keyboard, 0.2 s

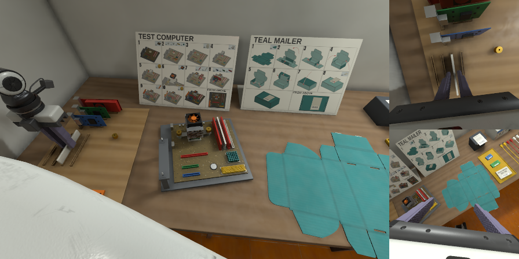R 320 139 110, 14 91 40, 71 19 -68, 128. L -455 487 341, 0 100 0, 100 0 -3, 21. Base. Camera 528, 0 77 64, 100 0 0

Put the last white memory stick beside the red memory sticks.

L> x21
